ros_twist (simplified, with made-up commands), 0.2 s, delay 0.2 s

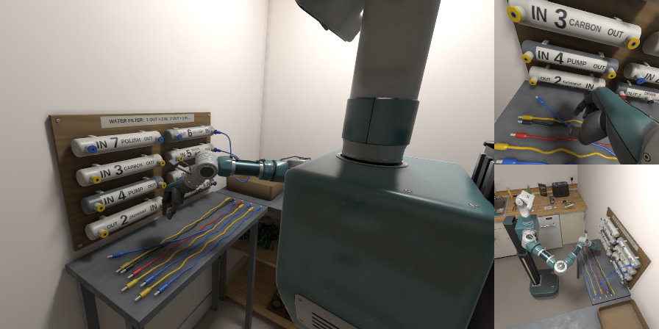R 625 -69 135, 2 40 -92, 99 -12 -4, 11, tips 15 28 125, 15 65 126, 6 44 75, -10 40 66, -22 39 60. Base. Camera 10 314 505, 58 -77 -27, -79 -61 5

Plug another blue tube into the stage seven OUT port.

twist: {linear: {x: 0.113, y: 0.151, z: -0.087}, angular: {x: 0.23, y: -0.05, z: -0.33}}
gripper: {position: 0.011}
thumb: {thumb_x: 0.000, thumb_y: 0.000, thumb_z: 0.000}
index: {index_x: 0.000, index_y: 0.000, index_z: 0.000}
middle: {middle_x: 0.000, middle_y: 0.000, middle_z: 0.000}
ring: {ring_x: 0.000, ring_y: 0.000, ring_z: 0.000}
little: {little_x: 0.000, little_y: 0.000, little_z: 0.000}
cmd_vel: {linear: {x: 0.000, y: 0.000}, angular: {z: 0.00}}
